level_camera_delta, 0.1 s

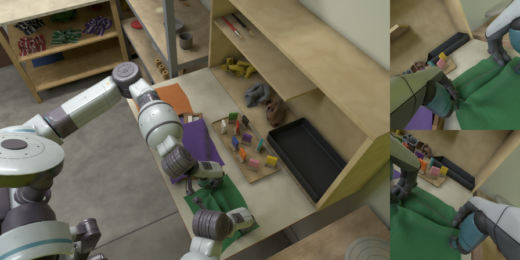R 137 1068 370, -1 100 0, 91 1 40, 27, tips 22 37 152, 29 83 154, 6 86 154. L 55 1068 541, 0 100 0, -91 0 -41, 0, tips 22 -51 151, 30 -70 153, 6 -70 153. Base. Camera 1088, 0 80 61, 100 0 0

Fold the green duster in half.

R500502500500500501496t500502500i500499500m500496500 L500503500500500501500t502479491i499515494m500506497 B500500500
